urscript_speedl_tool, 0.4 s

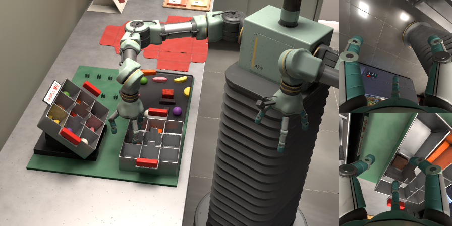R -91 1166 1464, 0 100 0, 99 0 -13, 83, tips 0 -58 147, 38 22 150, -41 23 150. L 378 948 1219, 0 100 0, -76 0 65, 142, tips 0 82 147, 71 -41 147, -71 -41 147. Base. Camera 1259, 3 59 81, 100 -4 0

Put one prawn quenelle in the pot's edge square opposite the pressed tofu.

speedl(in_tool([-0.003, 0.003, -0.032, 0.00, 0.00, 0.00]), a=5) # right
rq_move(59) # right
set_thumb([0.000, -0.013, 0.000]) # right
set_index([0.039, 0.024, -0.009]) # right
set_middle([-0.035, 0.022, -0.009]) # right
speedl(in_tool([0.000, 0.000, 0.000, 0.00, 0.00, 0.00]), a=5) # left
rq_move(0) # left
set_thumb([0.000, 0.000, 0.000]) # left
set_index([0.000, 0.000, 0.000]) # left
set_middle([0.000, 0.000, 0.000]) # left
set_base([0.000, 0.000, 0.000])
